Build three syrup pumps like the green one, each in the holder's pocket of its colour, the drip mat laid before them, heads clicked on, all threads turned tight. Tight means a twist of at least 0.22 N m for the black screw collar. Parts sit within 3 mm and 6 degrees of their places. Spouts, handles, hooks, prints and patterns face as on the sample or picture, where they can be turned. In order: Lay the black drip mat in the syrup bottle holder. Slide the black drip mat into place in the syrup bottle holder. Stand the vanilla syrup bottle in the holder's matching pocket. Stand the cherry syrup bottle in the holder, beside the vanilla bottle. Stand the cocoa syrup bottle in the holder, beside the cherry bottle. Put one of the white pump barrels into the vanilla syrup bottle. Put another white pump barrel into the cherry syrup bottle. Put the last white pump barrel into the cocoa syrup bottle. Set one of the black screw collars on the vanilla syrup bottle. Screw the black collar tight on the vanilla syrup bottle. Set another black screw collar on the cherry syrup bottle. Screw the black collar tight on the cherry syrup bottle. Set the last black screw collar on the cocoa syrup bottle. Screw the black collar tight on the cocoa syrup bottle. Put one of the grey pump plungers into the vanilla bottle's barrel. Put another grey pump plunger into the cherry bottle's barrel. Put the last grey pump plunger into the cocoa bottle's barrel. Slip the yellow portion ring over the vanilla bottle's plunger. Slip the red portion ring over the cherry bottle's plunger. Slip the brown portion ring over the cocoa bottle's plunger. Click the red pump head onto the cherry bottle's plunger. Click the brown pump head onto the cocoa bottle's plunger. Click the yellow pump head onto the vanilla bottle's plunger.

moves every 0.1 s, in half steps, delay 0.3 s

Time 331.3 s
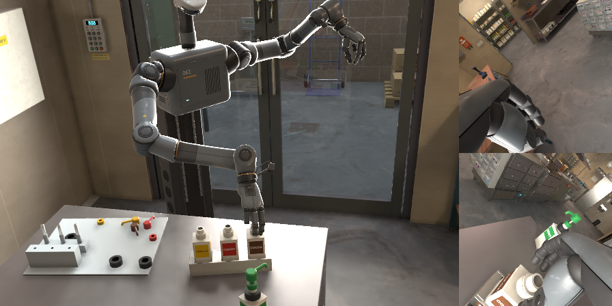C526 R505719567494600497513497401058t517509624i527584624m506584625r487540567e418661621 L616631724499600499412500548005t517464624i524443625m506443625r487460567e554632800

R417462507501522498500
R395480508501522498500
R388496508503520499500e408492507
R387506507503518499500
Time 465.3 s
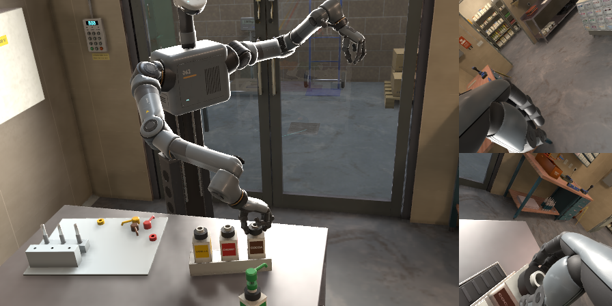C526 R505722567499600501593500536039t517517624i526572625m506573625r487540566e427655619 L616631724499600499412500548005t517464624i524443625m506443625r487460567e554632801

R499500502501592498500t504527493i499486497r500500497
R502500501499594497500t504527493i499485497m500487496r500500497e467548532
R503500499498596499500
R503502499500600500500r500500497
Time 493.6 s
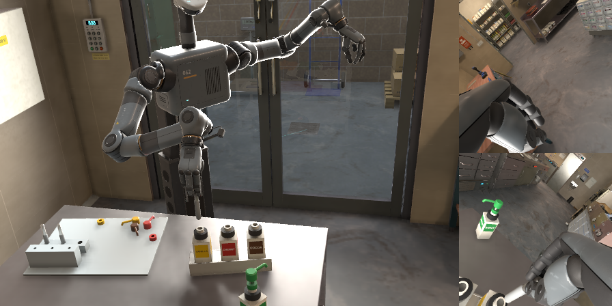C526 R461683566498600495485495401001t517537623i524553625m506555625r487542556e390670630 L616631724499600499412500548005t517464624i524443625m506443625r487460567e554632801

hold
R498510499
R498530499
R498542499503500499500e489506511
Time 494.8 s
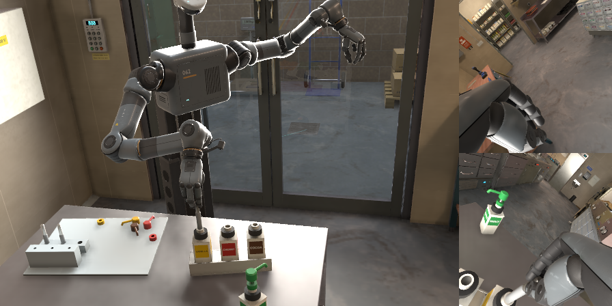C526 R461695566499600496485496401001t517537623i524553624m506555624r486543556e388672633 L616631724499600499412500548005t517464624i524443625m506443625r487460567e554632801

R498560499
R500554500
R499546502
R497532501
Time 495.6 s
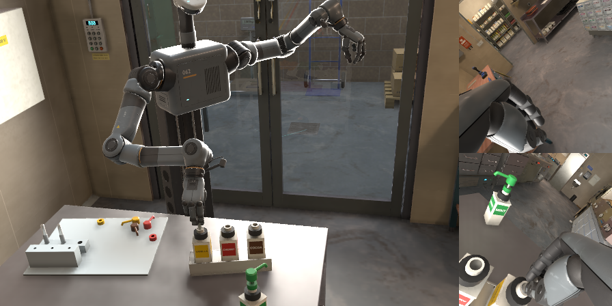C526 R461710566500600496486496401000t517537623i524552624m506555624r486543556e387676638 L616631724499600499412500548005t517464624i524443625m506443625r487460567e554632801

R498522499
R498522499
hold
hold
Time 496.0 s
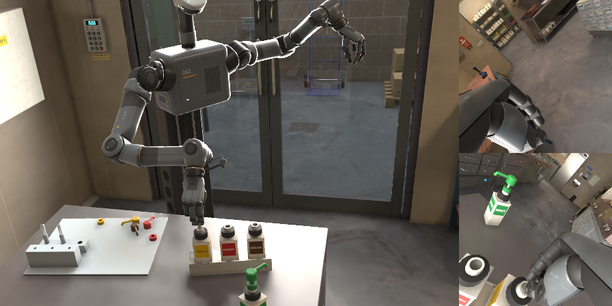C526 R461710566500600495485495401000t517537623i524552624m506555624r486543556e387676638 L616631724499600499412500548005t517464624i524443625m506443625r487460567e554632801

R498526499
R498530499
Rt502519493m500490496
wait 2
R498534499
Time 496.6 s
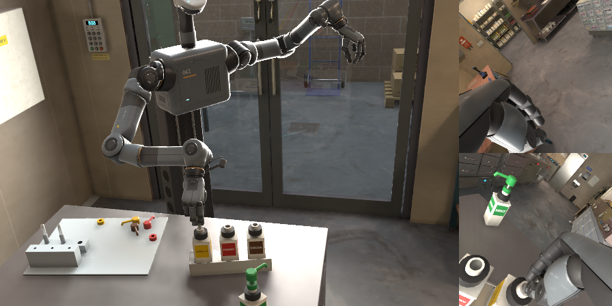C526 R461710566500600495485495401000t517537623i524552624m506555624r486543556e387676637 L616631725499600499412500548005t517464624i524443625m506443625r487460567e554632801

R496536498
R496536498
hold
hold
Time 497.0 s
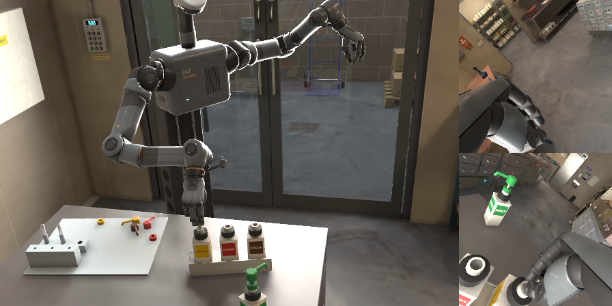C526 R461711566500600495485495401000t517537623i524551624m506556624r486543556e387676638 L616631725499600499412500548005t517464624i524443625m506443625r487460567e554632801

hold
R496516498t502514495i499494497m500492496
R496502500t501505499i500498499m500497499
R498500499t500499500i500501500m500501500
R498496499t500499500i500501500m500501500
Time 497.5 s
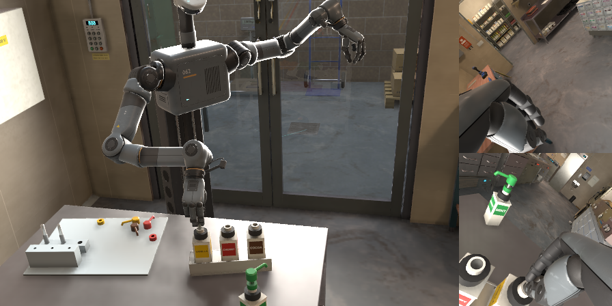C526 R461711566500600495485495401000t517537623i524551624m506556624r486543556e387676638 L616631725499600499412500548005t517464624i524443625m506443625r487460567e554632801

R492478503500504500500t500498500i500502500m500502500
R481460505500506500500t500498500i500502500m500502500
R446464514500510500500t500495500i501508500m500506499r500499502
R412486524502514501500t500490500i501516500m500509500r500499505e434492533
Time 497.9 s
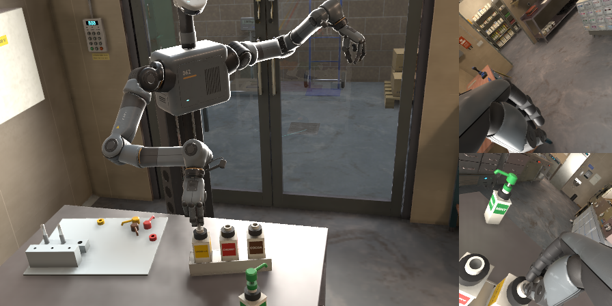C526 R461710566499600497485497401004t517535623i524553624m506558625r486543556e387676638 L616631723499600499412500548005t517464624i524443625m506443625r487460567e554632800

R393504529502514501500t500493500i501515500r500499505e417488548
R388508529502512501500i501508500r500499505
R388510529502510501500i500501501r500499505
R392512531500510500500r500499504
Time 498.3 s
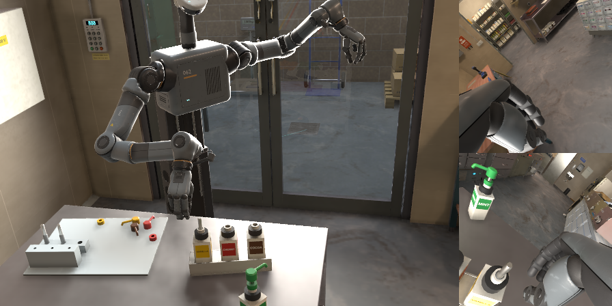C526 R448705570499600497477497403020t517528623i525564624m506565624r487542560e379675641 L617631724499600499412499548005t517464624i524443625m506443625r487460567e554632801

R394514532500510500500r500499503
R393514529502508501500
R391514528502508501500r500500501e441470579
R392514531502508501500
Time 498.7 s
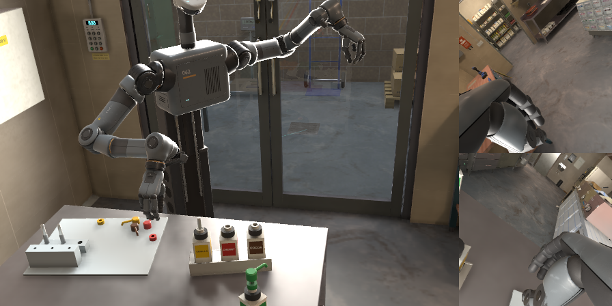C526 R424707577499600497470497405025t517526623i525568625m506568625r487541565e362672655 L616631724499600499412500548005t517464624i524443625m506443625r487460567e554632800

R392516531502508501500
R393516529500508500500
R393516529499508502500
R392516531499508502500e480472578
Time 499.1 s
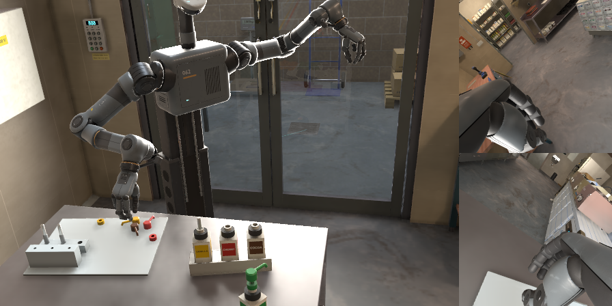C526 R400710583499600499464498407025t517526623i525567625m506568625r487540566e349666672 L616631724499600499412500548005t517464624i524443625m506443625r487460567e554632801

R393518529500508500500e485470572
R393518529502508501500
R393518529502508501500
R393518529500508500500e517510563
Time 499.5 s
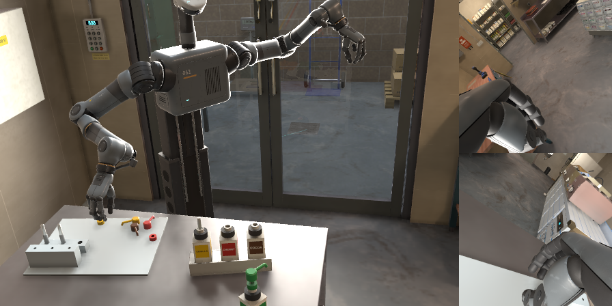C526 R377713590499600498459498409025t517526623i525567625m506568625r487540566e344661690 L616631724499600499412500548005t517464624i524443625m506443625r487460567e554632800

R393518529500510500500e532534559
R397518529500510500500e536540548
R405518525500512500500e530532532
R416520524502512501500
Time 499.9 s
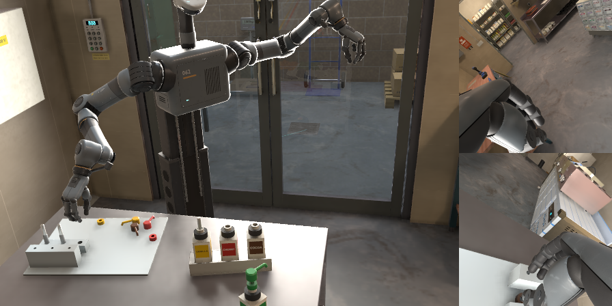C526 R354717596500600499454499411025t517526623i525567625m506568625r487540566e344658704 L616631724499600499412500548005t517464624i524443625m506443625r487460567e554632801

R441516517502512501500
R463510511502510501500
R483506504500506500500
hold
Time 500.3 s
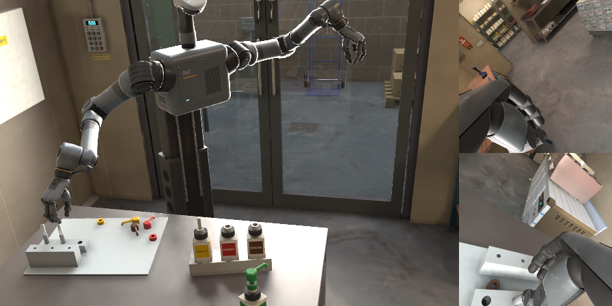C526 R334720602500600500447500415025t517526623i525567625m506568625r487540566e350664712 L616631724499600499412500548005t517464624i524443625m506443625r487460567e554632801

hold
hold
R502524501
R501544503499500502500
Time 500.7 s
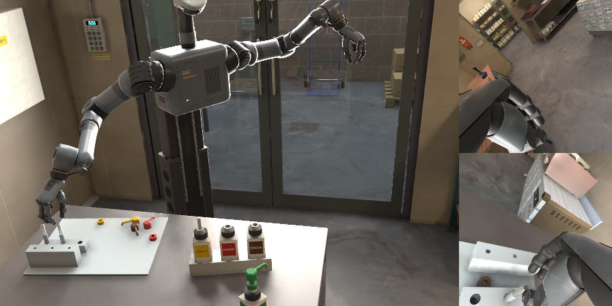C526 R331721602500600500444500417025t517526623i525567625m506568625r487540566e350664713 L616631724499600499412500548005t517464624i524443625m506443625r487460567e554632800

R499546502
R500536500
R500520500
hold
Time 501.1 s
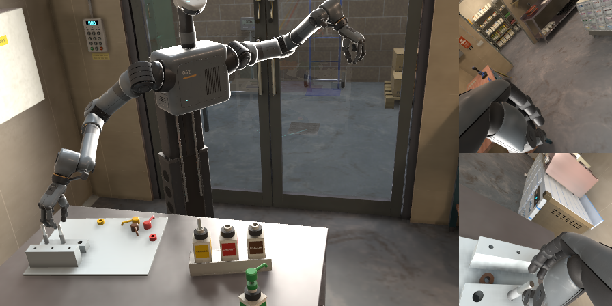C526 R331727603499600500444500417025t517526623i525567625m506568625r487540566e351666712 L616631724499600499412500548005t517464624i524443625m506443625r487460567e554632801

hold
hold
hold
Rt500502501i500496500m500497500
Rt500504501i499494500m500495500
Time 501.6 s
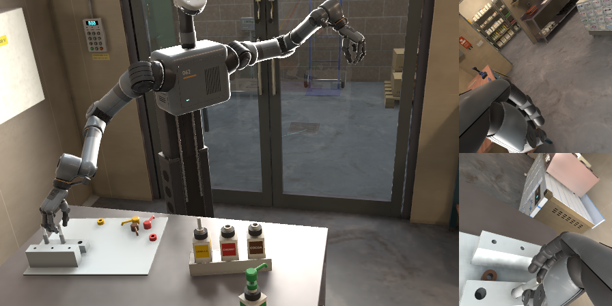C526 R331731603499600500444500417025t517526623i525567625m506568625r487540566e353668712 L616631724499600499412500548005t517464624i524443625m506443625r487460567e554632801

Rt500504500i499494500m500494500
Rt500506500i499494500m500494500
Rt500506500i499494500m500494500
Rt500505500i499493500m500494500
Rt500505500i499493500m500494500
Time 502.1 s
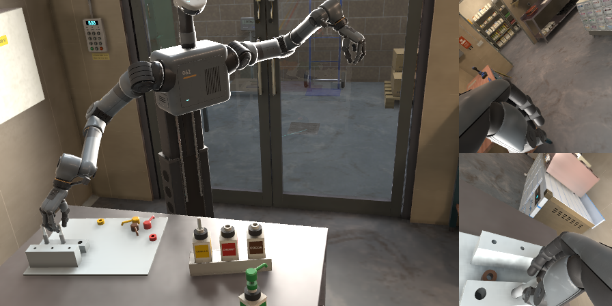C526 R331731603499600500444500417016t517529624i525562625m506562625r487540566e353668712 L616631724499600499412500548005t517464624i524443625m506443625r487460567e554632801

Rt500506499i499494499m500494499
Rt500505498i500497498m500498498
Rt501513496i500494497m500495497r500500498
Rt502520492i499491496m500492495r500500497
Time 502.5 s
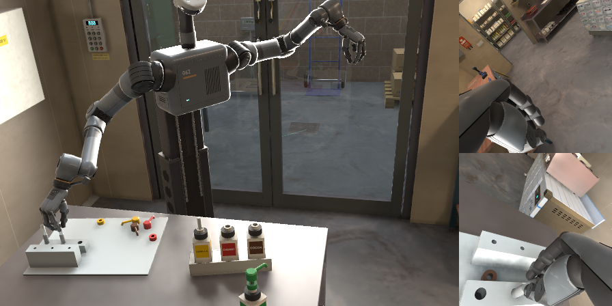C526 R331731603499600500444500417005t517534624i524555626m506556625r487540566e353668712 L616631724499600499412500548005t517464624i524443625m506443625r487460567e554632801

Rt503521492i499490496m500490495
R500498500t502514495i499493497m500493496r500500497
R500480500t502512496r500500497
R500462500
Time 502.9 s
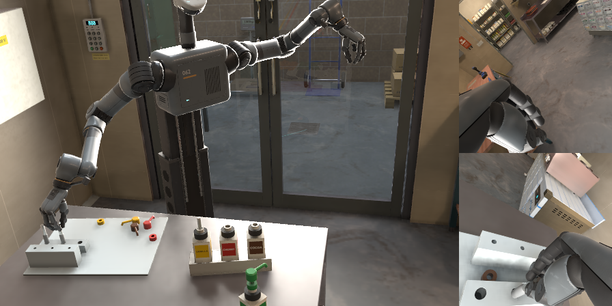C526 R331731603499600500444500417001t517537623i524553624m506556625r487541564e353668712 L616631724499600499412500548005t517464624i524443625m506443625r487460567e554632801

R503450499500498500500r500500497
R512446498500494500500e494490504
R541446491500488500500e506506502
R574452483500484500500i500494498m500493497r500501498e504508495
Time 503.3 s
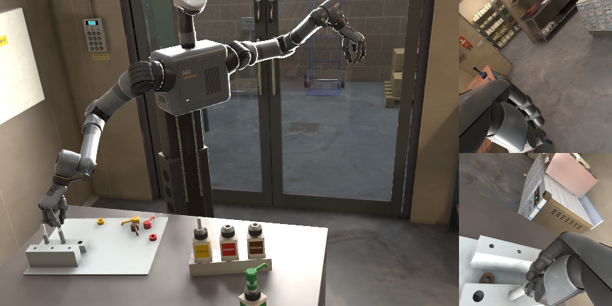C526 R331726603499600500444499417002t517537623i524553624m506556624r487541561e352667712 L616631724499600499412500548005t517464624i524443625m506443625r487460567e554632801

R592456477499484502500e497504486
R597460475500486500500e495506476
R599462476500490500500t502515495i499492497m500492496r500501498e496510468
R599464476500490500500t502517494i499491497m500491496e496512462
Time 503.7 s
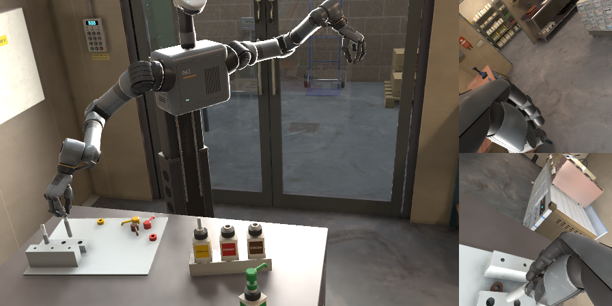C526 R342715600499600500451499413002t517537623i524553624m506556624r487541559e352667713 L616631724499600499412500548005t517464624i524443625m506443625r487460567e554632800

R601466477500490500500t502519493i499490496m500490495r500501499e495512455
R601466477500490500500
R601466477500492500500
R601468477501492498500i499491496
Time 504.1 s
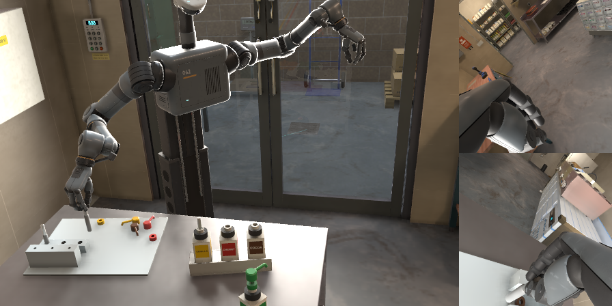C526 R364707595498600499459498409001t517537623i524553625m506556624r486542556e351668706 L616631724499600499412500548005t517464624i524443625m506443625r487460567e554632801

R601468477500492500500
R599468476498492499500
R599468476498492499500e514508415
R601470477500492500500
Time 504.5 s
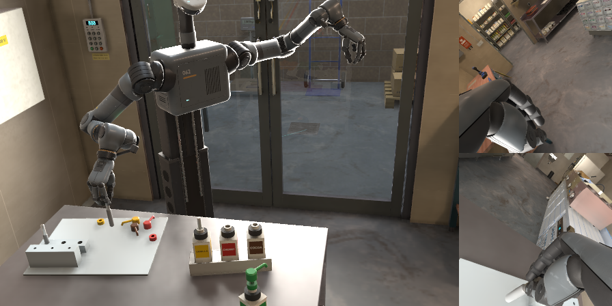C526 R385700590498600499464498407001t517537623i524552624m506556624r486543557e352672693 L616631724499600499412500548005t517464624i524443625m506443625r487460567e554632801

R601470477500492500500
R601472477501492498500e530494406
R602472478501490498500e535488404
R601472477500490500500e547492409
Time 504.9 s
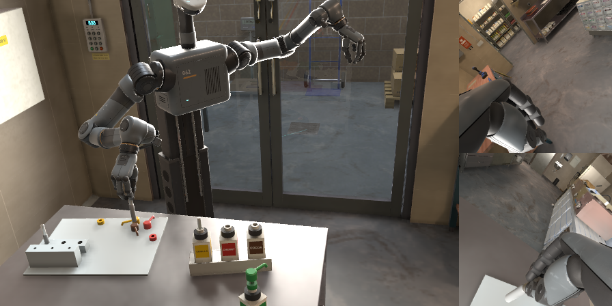C526 R407693585498600498470497405001t517537623i524552624m506556624r486543557e355674674 L616631724499600499412500548005t517464624i524443625m506443625r487460567e554632800

R601472477498492499500
R601474477498492499500
R604476478501490498500
R605476477501490498500
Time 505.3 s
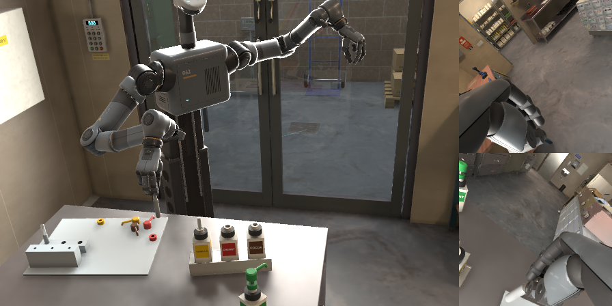C526 R429688580498600497476497403001t517537623i524552624m506556624r486543557e364673654 L616631724499600499412500548005t517464624i524443625m506443625r487460567e554632801

R603478476498490499500
R602480478498490499500
R604484478498488499500
R601490477498488499500
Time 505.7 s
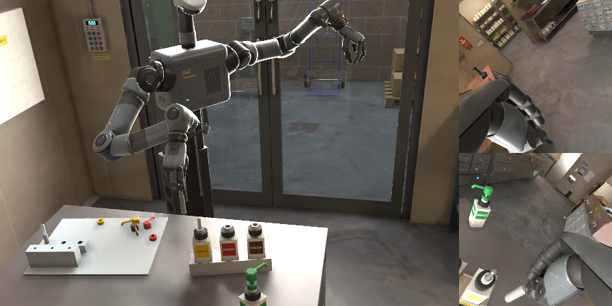C526 R451683575498600497482497402001t517537623i524552624m506556624r486543557e380672638 L616631724499600499412500548005t517464624i524443625m506443625r487460567e554632801

R591498479499486497500e564484470
R579506483499486497500e548486479
R552516489499486497500
R526520494498488499500
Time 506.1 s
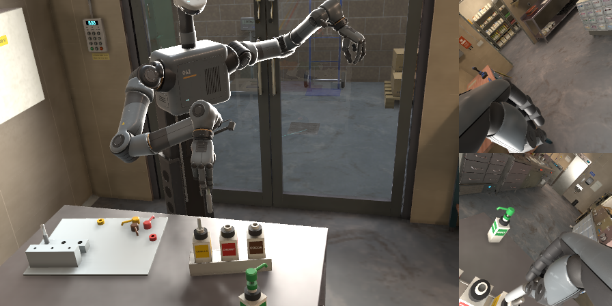C526 R473680569498600496490496401001t517537623i524552624m506556624r486543557e398670628 L616631724499600499412500548005t517464624i524443625m506443625r487460567e554632801

R508514497
R500504500499498497500t502513495i500495498m500492496
hold
R500500500
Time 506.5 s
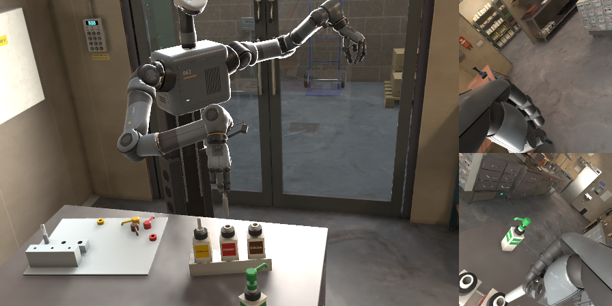C526 R484683567498600496500496400001t517537623i524552624m506556624r486543557e405668625 L616631724499600499412500548005t517464624i524443625m506443625r487460567e554632800

R500504500t502513496
R501520498
R501538498502500501500
R499542497
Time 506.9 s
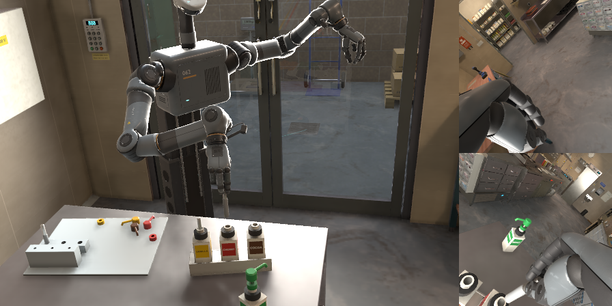C526 R484683567500600495500495400001t517537623i524553624m506556624r486543557e404668625 L616631724499600499412500548005t517464624i524443625m506443625r487460567e554632800

R498536499503500499500
R500524500
R500516500500500500500
R499524502
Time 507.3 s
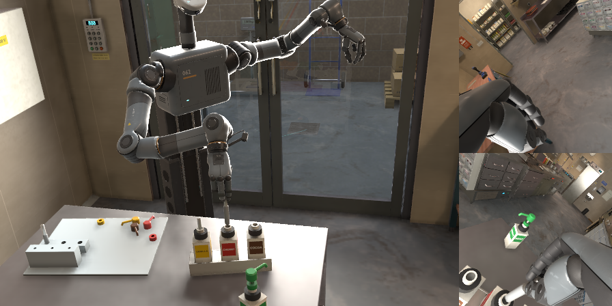C526 R484691567499600497500497400001t517537623i524553624m506556624r486543557e404670627 L616631724499600499412500548005t517464624i524443625m506443625r487460567e554632800

R499538502
R497550501t502515495i500494498m500491496
R498558499t502517493i499493497m500490495
R499562497t503519493i499492497m500489495
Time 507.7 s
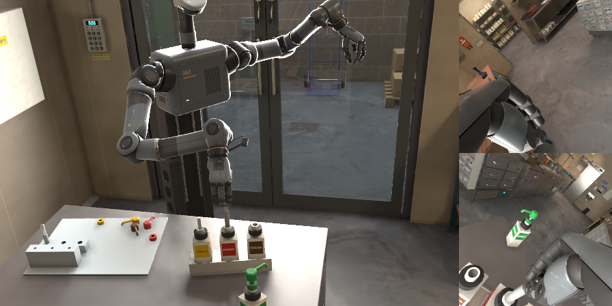C526 R484695567500600497500497400001t517537623i524553624m506556624r486543557e403671628 L616631724499600499412500548005t517464624i524443625m506443625r487460567e554632800

R498562499e494510510
R500550500
R497540501
R497526501
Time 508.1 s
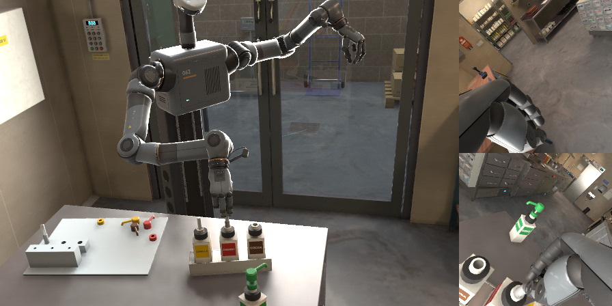C526 R483706567500600497500497400001t517537623i524553624m506556624r486543557e403674631 L616631724499600499412500548005t517464624i524443625m506443625r487460567e554632800

hold
hold
hold
R498520499
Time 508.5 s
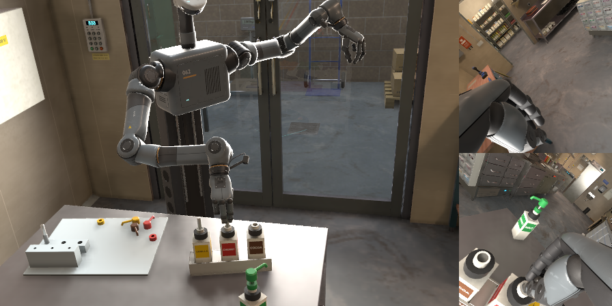C526 R483710567500600496500496400000t517537623i524553624m506556624r486543557e402675632 L616631724499600499412500548005t517464624i524443625m506443625r487460567e554632800

R498522499
R498522499
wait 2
R498526499
R498530499
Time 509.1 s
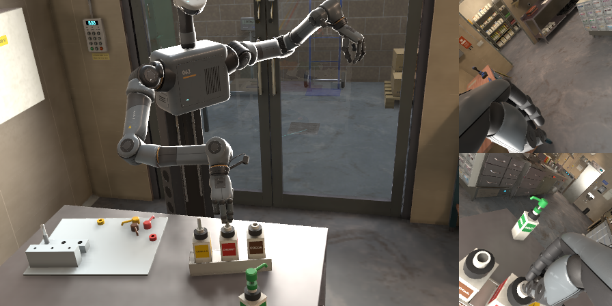C526 R484710567500600496500496400000t517537623i524553624m506556624r486543557e402675632 L616631724499600499412500548005t517464624i524443625m506443625r487460567e554632801

Rt502519493i499491496m500491496
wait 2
R498516499t501514495i499494498m500493497
R496502498t501505498i500498499m500497499
R497500497t500499500i500501500m500499500
R496496498t500498500i500501500m500501500
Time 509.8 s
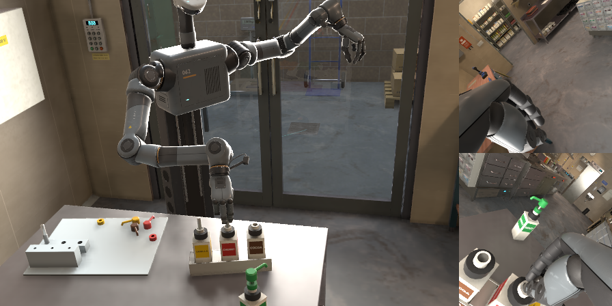C526 R484711567500600495500495400000t517537623i524551624m506556624r486543557e402676632 L616631725499600499412500548005t517464624i524443625m506443625r487460567e554632801

R493474501500504500500t500499500i500502500m500502500
R483452504500508500500t500498500i500503500m500503500
R450452512500512500500t500495500i501508500m500505500r500499502
R412470520502516501500t500491500i501513500m500509500r500499505e433498515
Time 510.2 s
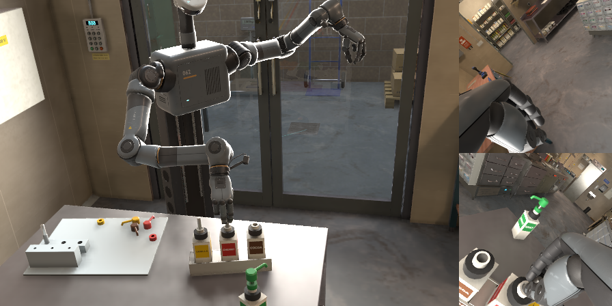C526 R483710567500600497500497400003t517535623i524553624m506557624r486543557e402675632 L616631724499600499412500548005t517464624i524443625m506443625r487460567e554632800

R389488523502516501500t500493500r500499505e414498529
R384496523502514501500r500499505e410498539
R386502524502512501500r500499505e409496547
R388504525502510501500r500499505e409492551
